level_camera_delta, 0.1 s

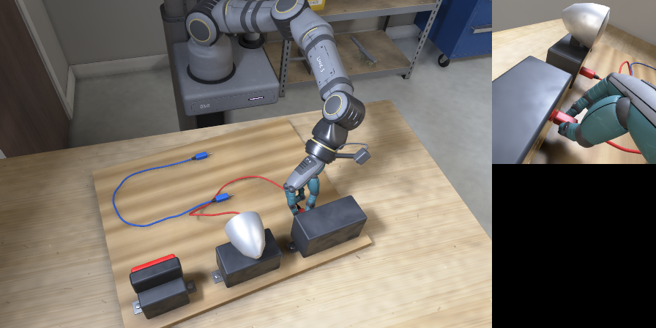R 129 663 429, 15 90 -42, -94 0 -34, 0, tips 12 31 104, 13 51 105, 6 38 53. Base. Camera 718, 1 77 64, 100 -2 0

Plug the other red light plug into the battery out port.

R499499503500499500499t503511496i502488496m500500500 B500500500
